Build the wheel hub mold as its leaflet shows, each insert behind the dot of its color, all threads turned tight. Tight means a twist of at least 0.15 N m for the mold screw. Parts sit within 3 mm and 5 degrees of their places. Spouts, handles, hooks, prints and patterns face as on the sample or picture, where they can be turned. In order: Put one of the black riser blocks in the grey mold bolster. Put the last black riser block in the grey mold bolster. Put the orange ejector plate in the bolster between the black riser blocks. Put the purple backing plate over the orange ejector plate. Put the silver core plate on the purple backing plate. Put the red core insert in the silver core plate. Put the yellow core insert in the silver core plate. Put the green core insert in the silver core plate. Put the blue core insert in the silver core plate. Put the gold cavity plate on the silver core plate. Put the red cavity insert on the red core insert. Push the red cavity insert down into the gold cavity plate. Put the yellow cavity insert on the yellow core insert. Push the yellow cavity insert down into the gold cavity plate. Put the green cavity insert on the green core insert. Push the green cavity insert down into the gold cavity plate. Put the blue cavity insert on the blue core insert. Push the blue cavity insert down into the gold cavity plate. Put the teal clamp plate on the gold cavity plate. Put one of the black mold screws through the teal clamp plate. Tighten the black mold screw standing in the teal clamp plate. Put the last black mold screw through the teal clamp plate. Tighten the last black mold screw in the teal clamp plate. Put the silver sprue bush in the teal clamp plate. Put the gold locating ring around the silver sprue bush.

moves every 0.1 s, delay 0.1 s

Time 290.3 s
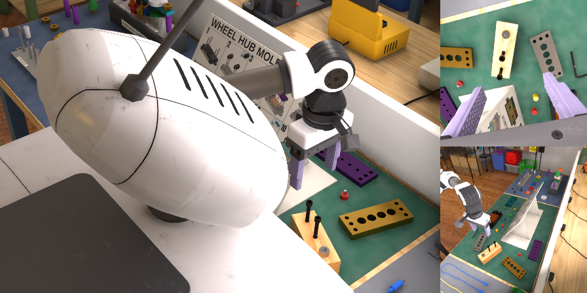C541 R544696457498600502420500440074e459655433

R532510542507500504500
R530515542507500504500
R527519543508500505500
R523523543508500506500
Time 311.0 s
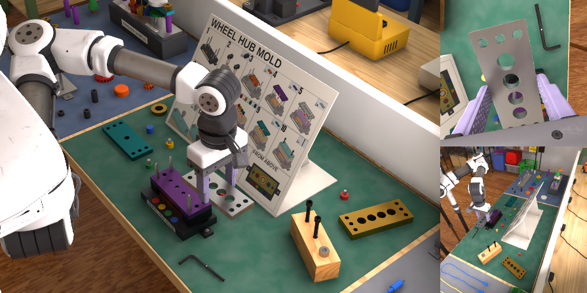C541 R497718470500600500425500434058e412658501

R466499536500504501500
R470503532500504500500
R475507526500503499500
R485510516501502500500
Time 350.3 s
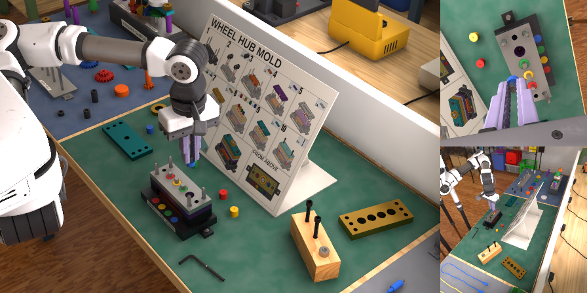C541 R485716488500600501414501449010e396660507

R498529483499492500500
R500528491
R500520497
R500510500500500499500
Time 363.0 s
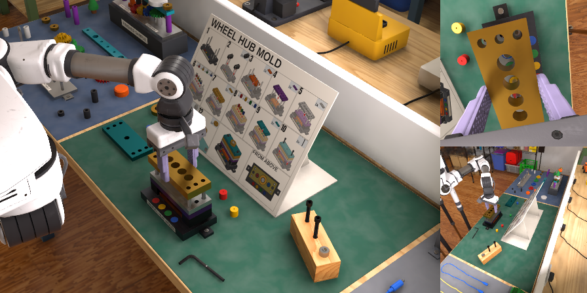C541 R479725489501600500420501440058e389669506

R500501499
R500501500
hold
hold
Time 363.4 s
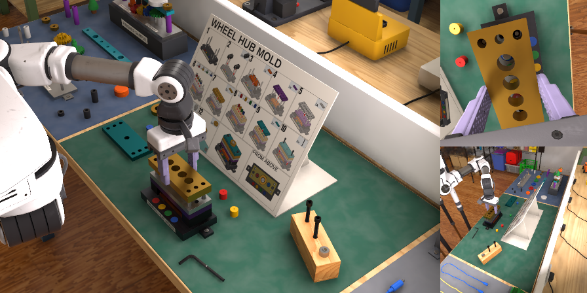C541 R479726489501600500420501440058e389670506

hold
hold
R500501500
R500506500
R499509499
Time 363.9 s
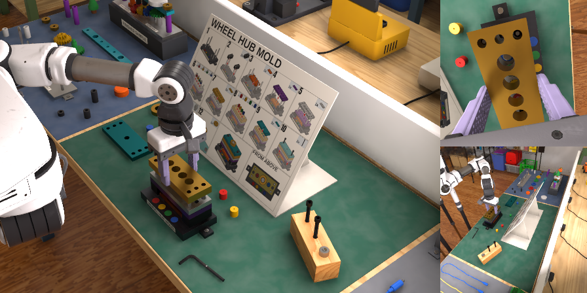C541 R479728489501600500420501440058e389671506

R499508499
R499505500
R500502500
hold
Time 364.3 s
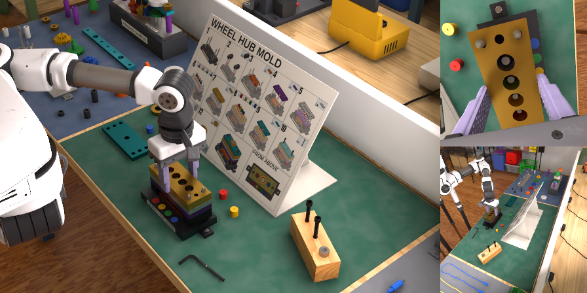C541 R479732489501600500420501440058e389673507

hold
R500497500
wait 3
R500500500500500500513
hold
hold
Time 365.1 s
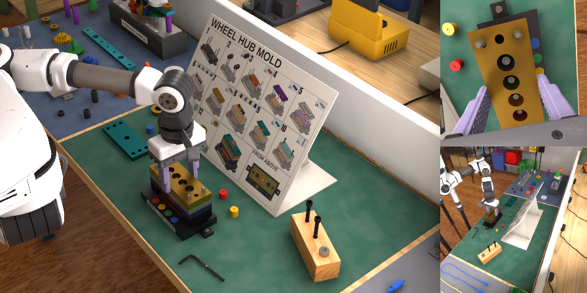C541 R479732489501600500420501440058e389673507

hold
hold
hold
R499498500
R500493499
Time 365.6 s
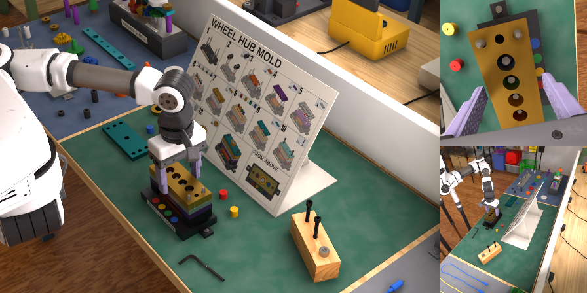C541 R479732489501600500420501440071e389673507

R500485499500500500465
R500472500
R506466503500500501500
R522472508
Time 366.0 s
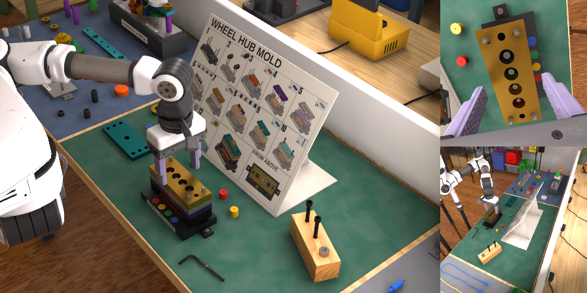C541 R479723489501600500420501440068e389670506

R537484513
R546495516
R544508516
R533527512
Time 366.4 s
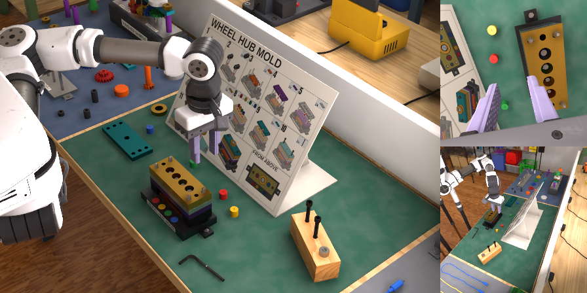C541 R495718495500600500420500440036e403665509

R519541507
R508545503
R502539501
R500527500501500499500
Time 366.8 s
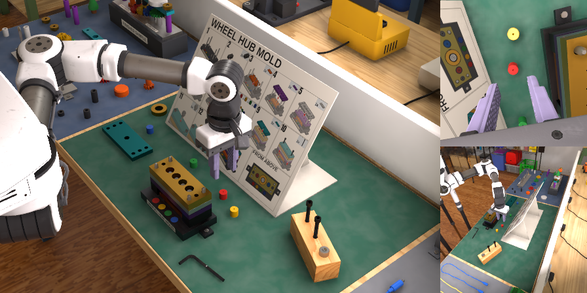C541 R502734497500600500420500440036e413671512

R500515500
R500507499
hold
hold
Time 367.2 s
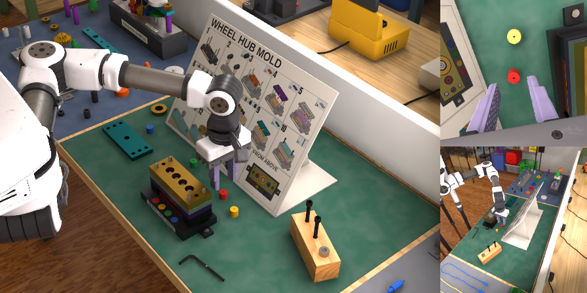C541 R502740497501600501420501440036e413675512

hold
R500503500
R500508501
R500515501
R500518500
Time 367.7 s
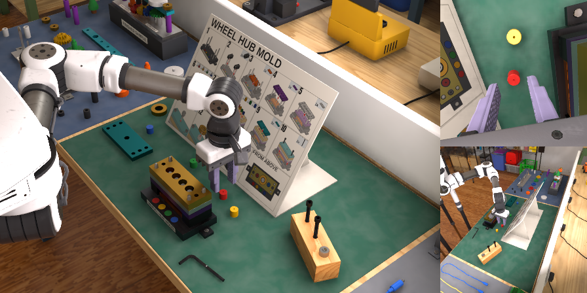C541 R502742498501600501420501440036e413676512

R500516500
R499511500
R500505500
hold
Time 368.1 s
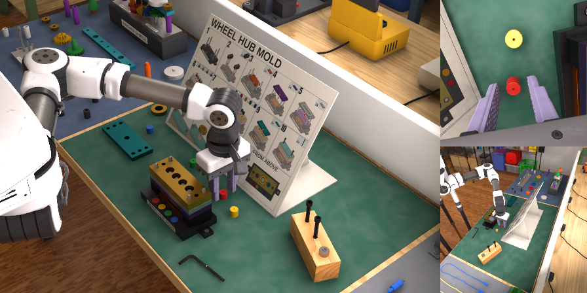C541 R502748498501600501420501440036e413679513

hold
R500500500500500500464
hold
hold
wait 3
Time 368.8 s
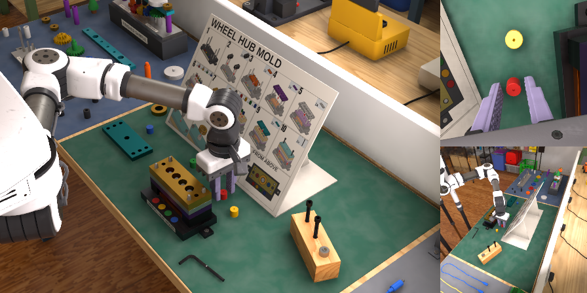C541 R502748498501600501420501440022e413679513

hold
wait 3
R500495500
R499488500
R497476500
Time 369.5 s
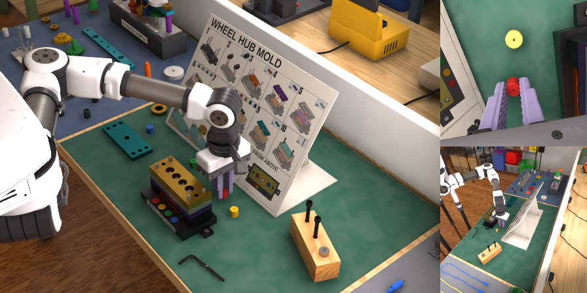C541 R502747498501600501420501440017e413679513

R494467500e493486498
R486460500e484485497
R478458500e478480494
R473458499e473479492
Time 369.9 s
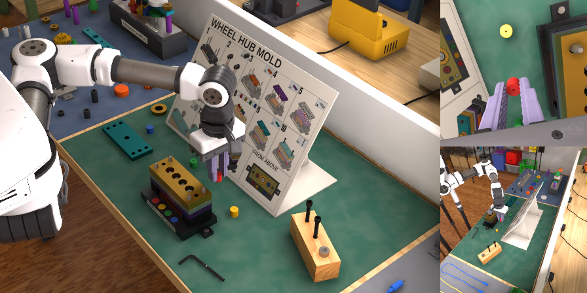C541 R498732497501600501420501440017e409673512

R469461499499500501500
R463470499
R458483498
R462501498
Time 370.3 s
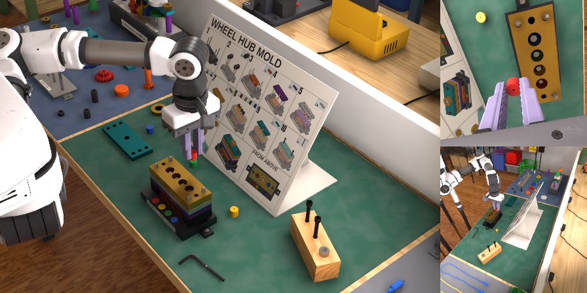C541 R484718497501600500420501440017e396666508

R472516499
R485520500500500500500
R495515500
R500508500
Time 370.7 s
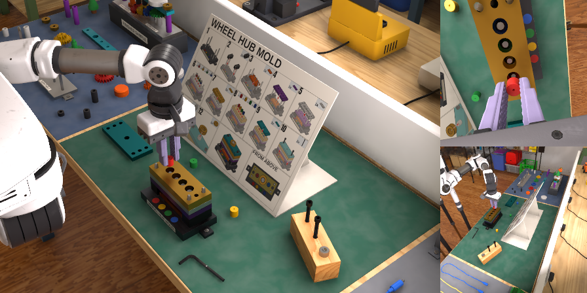C541 R473723496501600500420501440017e383669503

hold
hold
hold
R500503500
R500507500
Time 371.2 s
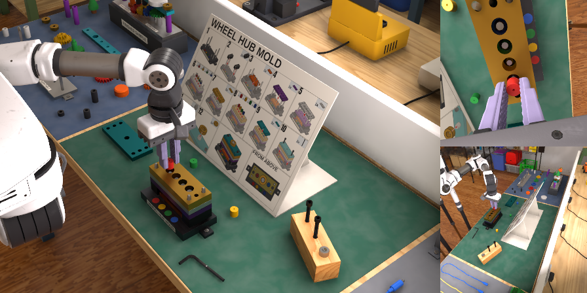C541 R474724496501600500420501440017e383670503

R500507500
R500505500
hold
hold
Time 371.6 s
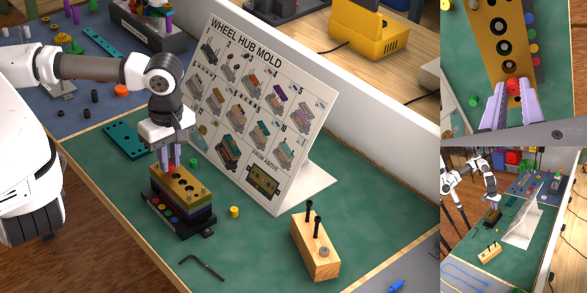C541 R474727497501600500420501440017e383671503

hold
R500502500
R500503500
R500503500
R500504500500500500510
hold
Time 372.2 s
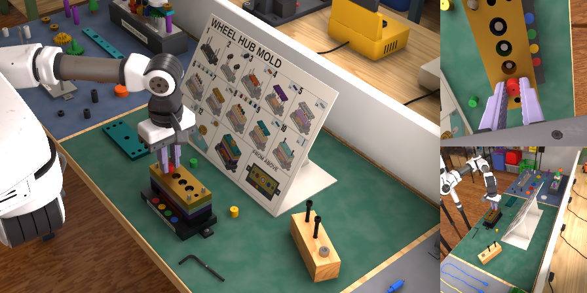C541 R474727497501600500420501440017e383671504

hold
hold
hold
hold
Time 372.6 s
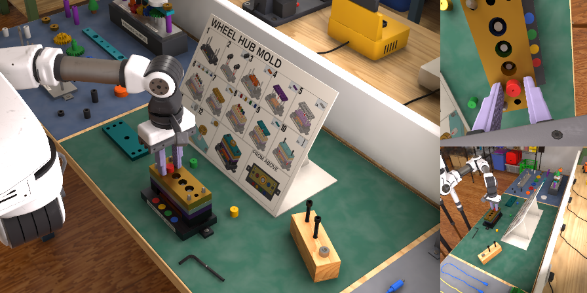C541 R474728496501600500420501440027e383672504

R500498500
R500492500
R500486500
R500488500
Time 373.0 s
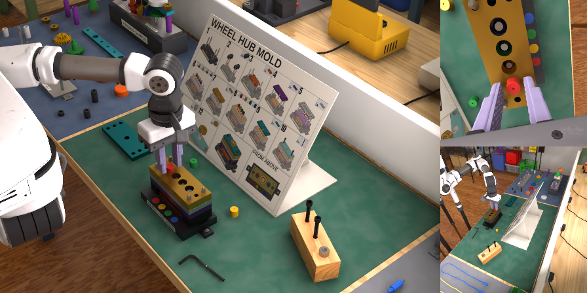C541 R474726496501600500420501440027e383671503

hold
hold
R500501500500500500473
hold
hold
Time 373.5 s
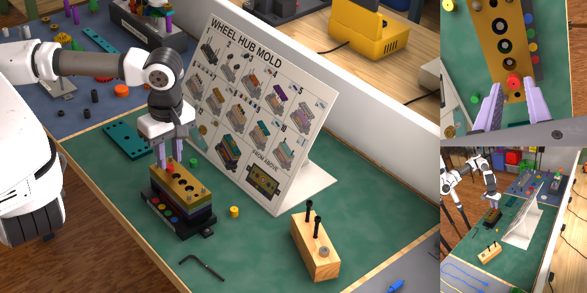C541 R474724496501600500420501440027e383670503

hold
hold
hold
hold
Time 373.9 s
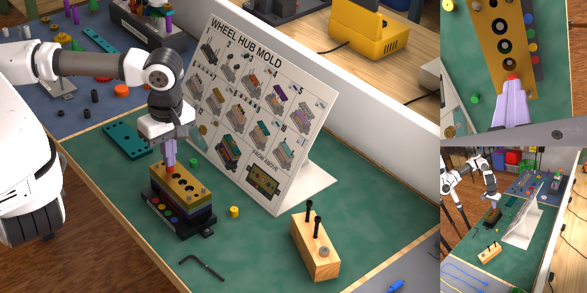C541 R474724496501600500420501440000e383670503

R500502500
R500505500
R500507500
R500508500
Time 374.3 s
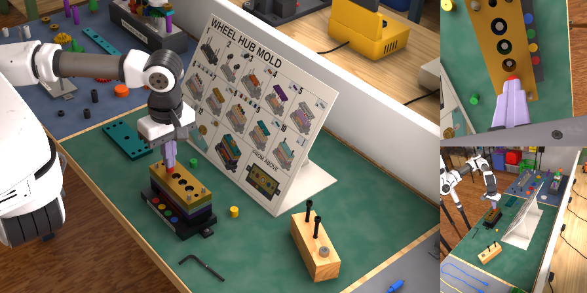C541 R474726496501600500420501440000e383670503

R500508500
R500510500
R500511500
R500509500
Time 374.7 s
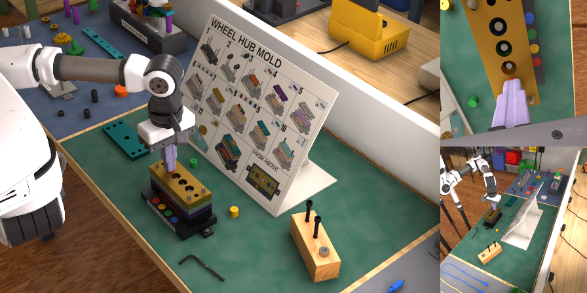C541 R474728497501600500420501440000e383671503

R500506500
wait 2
R500500500
R500492500500500500536
R500477500500501500500
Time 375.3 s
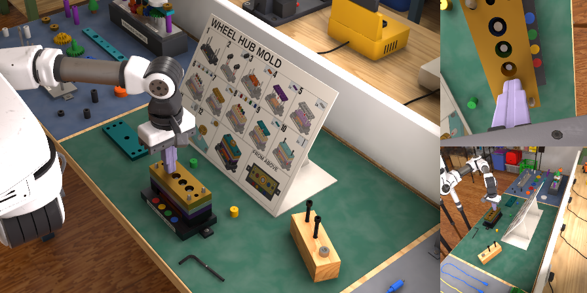C541 R474729497501600500420501440000e383672504

R503466499500502500500
R519472493499505501500
R537486487499507501500
R547496484500507500500
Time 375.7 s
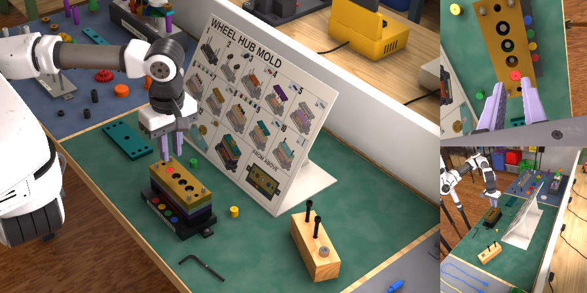C541 R476718495501600500418500443028e386666504

R549499482500507500500
R549501482500507500500
R547507483500508500500
R536523487500508499500
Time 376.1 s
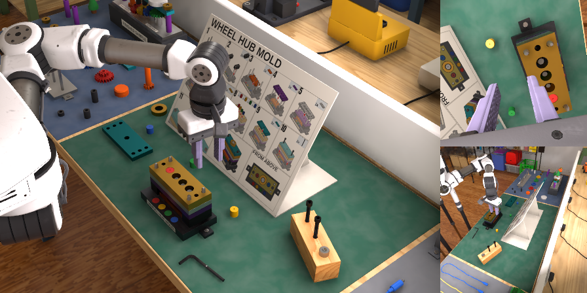C541 R497717488500600500412500452036e409664510

R522538491500507499500
R510543496500506499500
R503540499501504499500
R500530500501502499500
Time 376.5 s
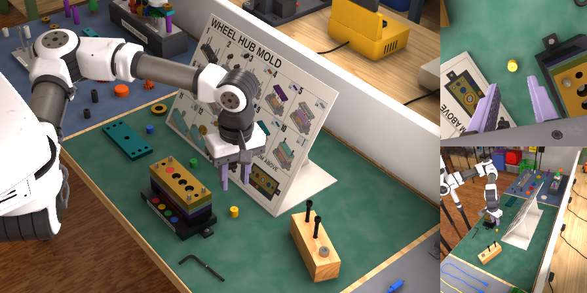C541 R508730484500600500408500461036e422670512

R500519499
R500508500500500499500
R500502500
hold
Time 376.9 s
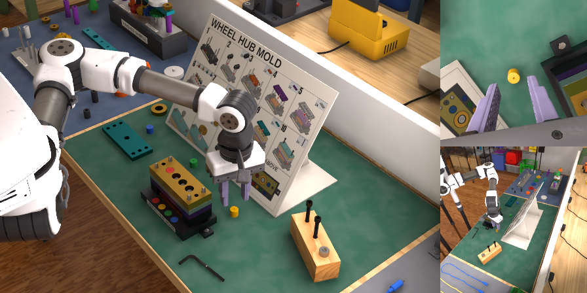C541 R508739484501600500407501463036e422674513

hold
R500504500
R500509500
R500515500
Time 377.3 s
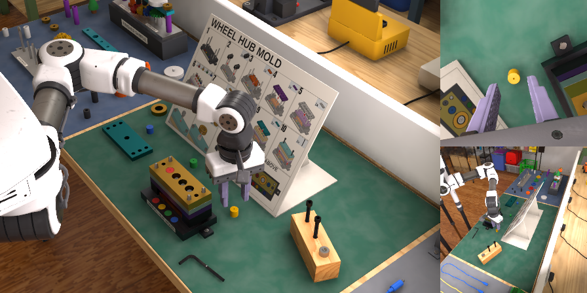C541 R508740484501600500407502463036e422674513

R499518500
R499516501
R500511500
R500505500
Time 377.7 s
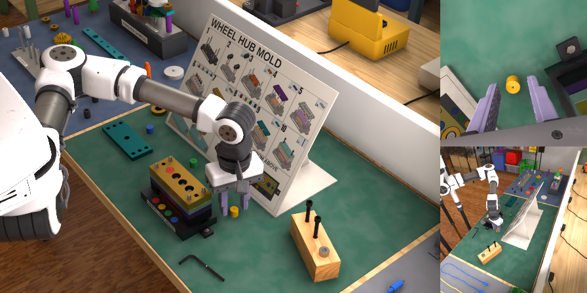C541 R508747484501600500407501463036e422678513

R500502500
hold
R500500500500500500464
hold
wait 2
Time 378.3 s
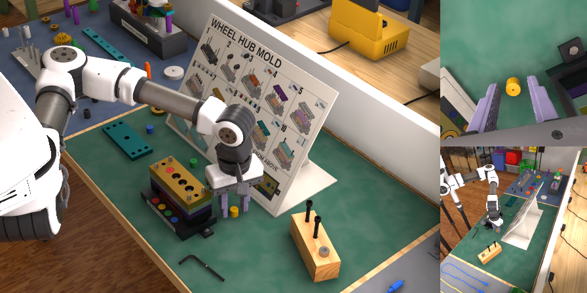C541 R508748484501600500407502463036e422678513

hold
hold
hold
hold
R500494500
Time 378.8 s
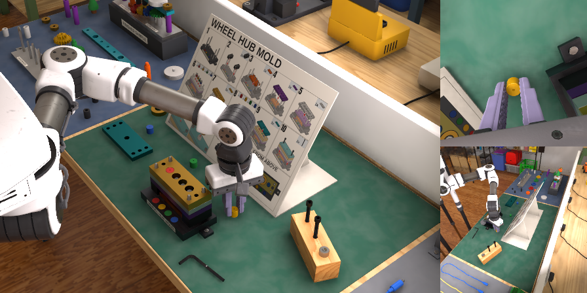C541 R508748484501600500407502463017e422678513

R500486500e498496500
R498473501e497489499
R495462501500499500500e492484499
R489454503500495501500e489477497
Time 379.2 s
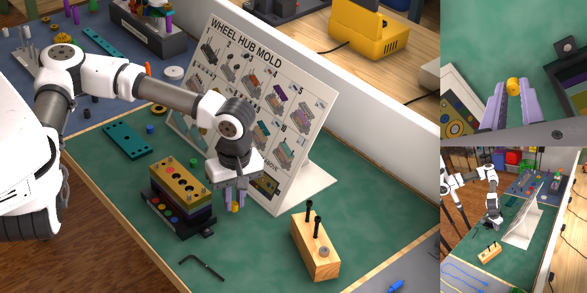C541 R508742484502600500407502463017e421676513

R483452504499492501500
R475456507499491501500
R466463509500490501500
R456477511500490501500
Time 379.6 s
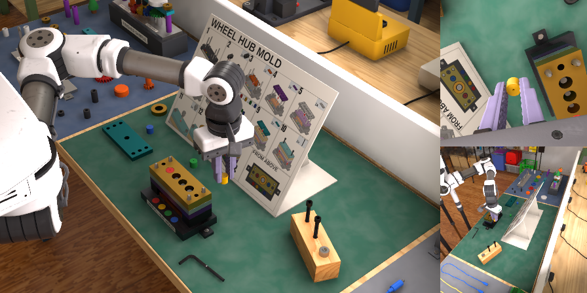C541 R501723486501600500411501454017e413666511

R452491511500491501500
R457507510500492500500
R467517508500494499500
R481519505
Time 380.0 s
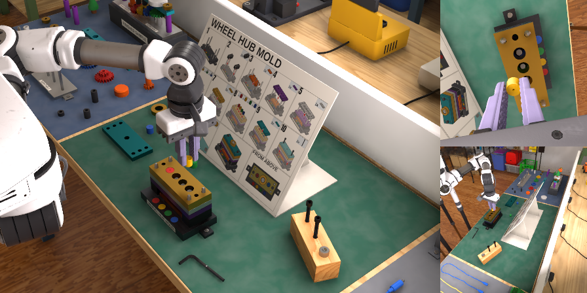C541 R482718490501600500418501442017e393665506

R493516502
R500509500
R501503500
hold
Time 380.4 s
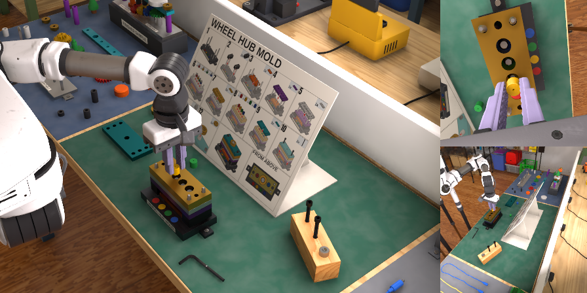C541 R477724492501600500420501441017e387668505

hold
R500503500
R500505500
R500506500
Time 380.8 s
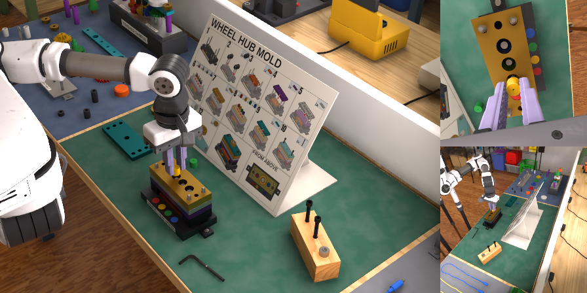C541 R477725492501600500420501441017e387669505

R500505500
R500504500
hold
R500502500
hold
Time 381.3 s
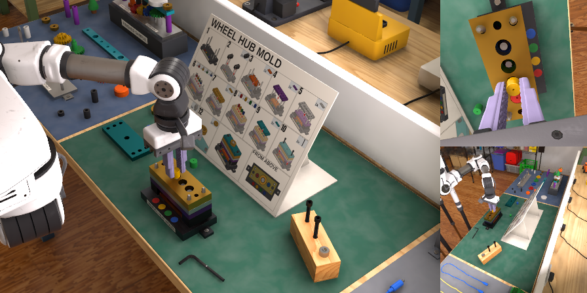C541 R477727492501600500420501441017e387669505

hold
R500501500
R500499500
hold
R501499501
R501500501
R500501501
R500502500
R500503500
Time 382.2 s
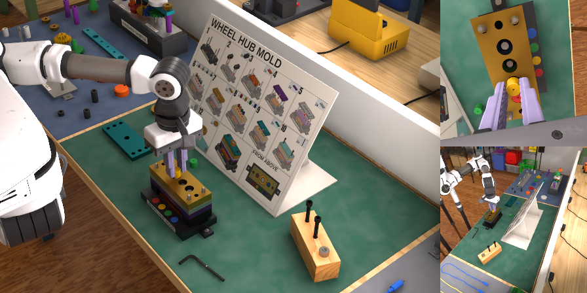C541 R477727492501600500420501441017e387669505

hold
hold
R500501500
R500499499
R500498499
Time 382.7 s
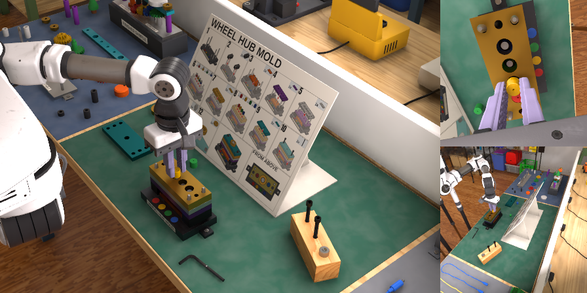C541 R477727492501600500420501441017e387669505

R499499499
hold
R500501500
R500502500
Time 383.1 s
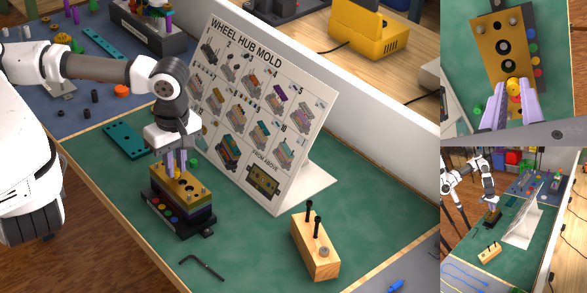C541 R477726492501600500420501441017e387669505

R500503500
hold
hold
hold
R500503500
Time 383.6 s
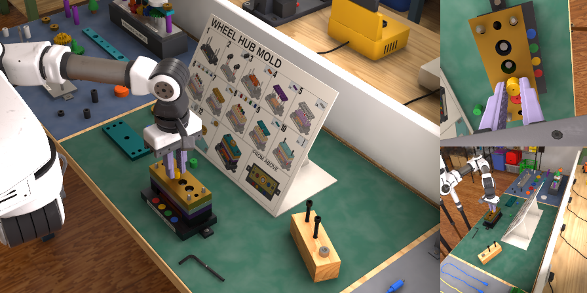C541 R477727492501600500420501441017e387670505

R500505500
hold
hold
hold
R500500500
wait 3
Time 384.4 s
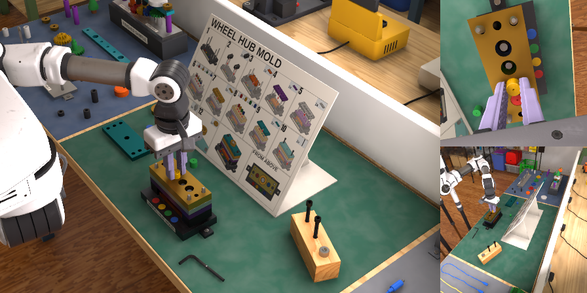C541 R477728492501600500420501441017e387670505

R500500500500500500510
hold
hold
hold
R500497500
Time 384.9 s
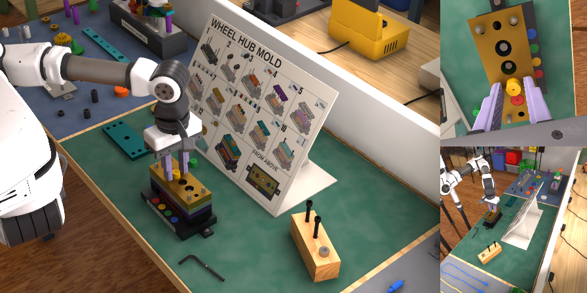C541 R477728492501600500420501441027e387670505

R500491500500499500500
R500488499
R500492500
R500497500
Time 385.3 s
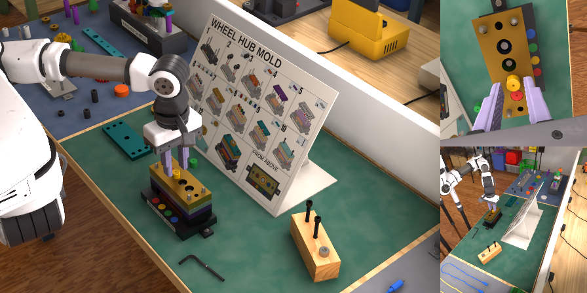C541 R477724491501600500420501440027e387668505

hold
R500500500500500500473
hold
hold
hold
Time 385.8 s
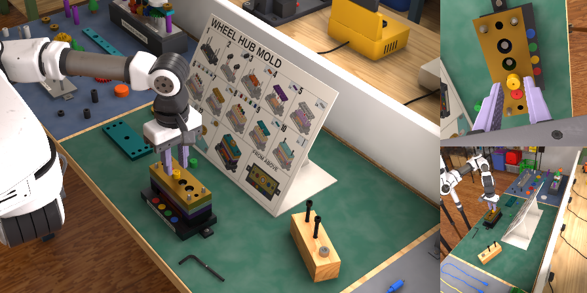C541 R477724492501600500420501440026e387668505

hold
hold
hold
R500502500
R500505500
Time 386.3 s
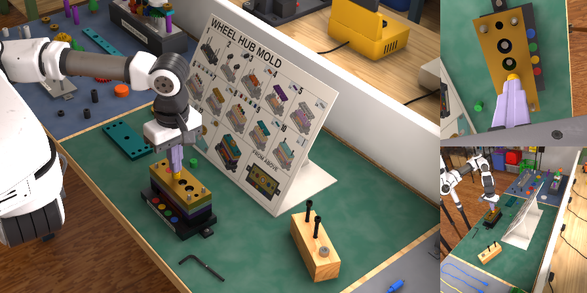C541 R477724492501600500420501440000e387668505

R500507500
R500508500
R500508500
R500510500
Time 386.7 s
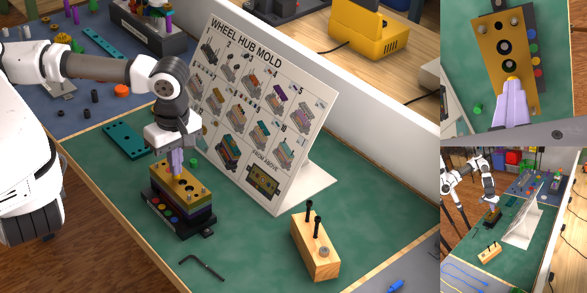C541 R477726492501600500420501440000e387669505

R500510500
R500509500
R500507500
hold
